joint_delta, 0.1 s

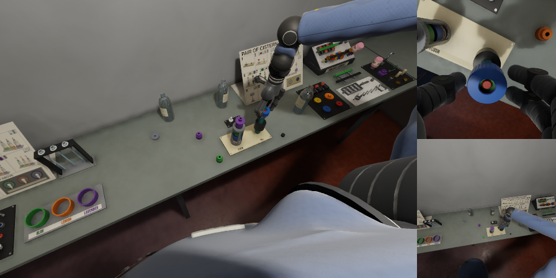R joints 107 67 -131 115 -64 -5 -162, 600 -490 192, 0 0 -100, 45 -89 0, 52, tips 0 -38 177, 15 36 178, -15 37 178. Torso joints 907. Base. Head -21 57. Camera 122 -34 889, 51 -19 -84, -36 -93 0

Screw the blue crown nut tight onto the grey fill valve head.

R500499500499500503460499t500501500i500500500m500501500 E501500
